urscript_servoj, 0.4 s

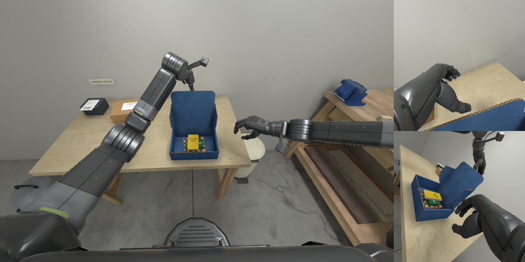R joints 115 63 -145 110 42 10 43, 463 -211 1018, 27 33 -91, 57 70 42, 26, tips 15 26 124, 24 67 125, 6 67 125, -10 40 66, -21 39 60. L joints 66 1 -36 66 19 -73 42, 684 7 1134, 21 -25 -94, -98 -7 -20, 81, tips 15 1 124, 21 -94 125, 4 -95 126, -12 -95 122, -25 -81 109. Torso joints 390. Base. Head -1 48. Camera 72 -4 1480, 67 -1 -74, -2 -100 0
servoj([2.0067, 1.0944, -2.5379, 1.9285, 0.7270, 0.1682, 0.7586]) # right
rq_move(186) # right
set_thumb([0.015, 0.026, 0.124]) # right
set_index([0.024, 0.067, 0.125]) # right
set_middle([0.006, 0.067, 0.125]) # right
set_ring([-0.010, 0.040, 0.066]) # right
set_little([-0.021, 0.039, 0.060]) # right
servoj([1.1582, 0.0220, -0.6257, 1.1469, 0.3253, -1.2823, 0.7400]) # left
rq_move(41) # left
set_thumb([0.015, 0.001, 0.124]) # left
set_index([0.021, -0.094, 0.125]) # left
set_middle([0.004, -0.095, 0.126]) # left
set_ring([-0.012, -0.095, 0.122]) # left
set_little([-0.025, -0.081, 0.109]) # left
set_torso([0.390])
set_base([0.000, 0.000, 0.0000])
set_head([-0.0182, 0.8372])

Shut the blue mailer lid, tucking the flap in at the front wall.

servoj([2.0119, 1.1004, -2.5409, 1.9375, 0.7247, 0.1631, 0.7578]) # right
set_thumb([0.015, 0.026, 0.125]) # right
set_little([-0.022, 0.039, 0.060]) # right
servoj([1.1549, 0.0259, -0.6247, 1.1592, 0.3259, -1.2898, 0.7412]) # left
set_index([0.021, -0.095, 0.125]) # left
set_ring([-0.012, -0.095, 0.121]) # left
set_little([-0.027, -0.089, 0.108]) # left
